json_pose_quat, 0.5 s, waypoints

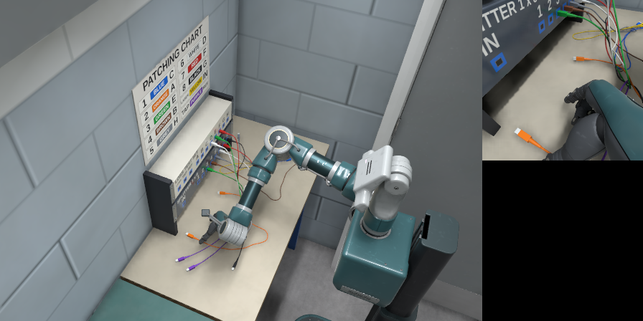R 567 -37 36, 54 13 -83, 11 -99 -9, 63, tips 15 -7 125, 15 100 125, 6 43 74, -10 41 66, -21 39 60. Base. Camera 146 774 1345, 25 -65 -72, -92 -39 4
{"arm": {"position": [0.567, -0.037, 0.036], "rotation": [0.058, -0.955, -0.039, -0.288], "gripper": 0.063, "thumb": [0.015, -0.007, 0.125], "index": [0.015, 0.100, 0.125], "middle": [0.006, 0.043, 0.074], "ring": [-0.010, 0.041, 0.066], "little": [-0.021, 0.039, 0.060]}, "base": [0.000, 0.000, 0.000]}

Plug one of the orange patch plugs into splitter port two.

{"arm": {"position": [0.610, -0.135, 0.044], "rotation": [-0.031, -0.922, 0.221, -0.318], "thumb": [0.015, -0.006, 0.125]}}
